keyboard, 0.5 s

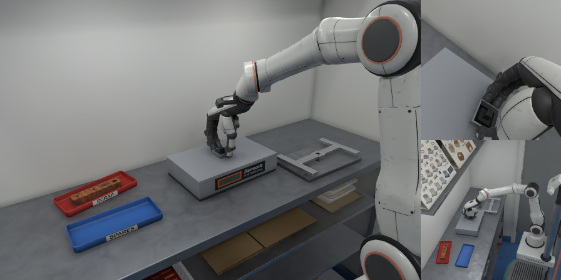R 26 437 925, -1 100 0, -56 -1 83, 44, tips 21 33 176, 34 98 178, 9 99 178, -14 60 79, -31 59 72. Base. Camera 531, -1 40 92, 100 3 0

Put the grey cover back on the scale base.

> f1 z3 thumb -3 -26 6 index 1 16 3 middle 1 14 4
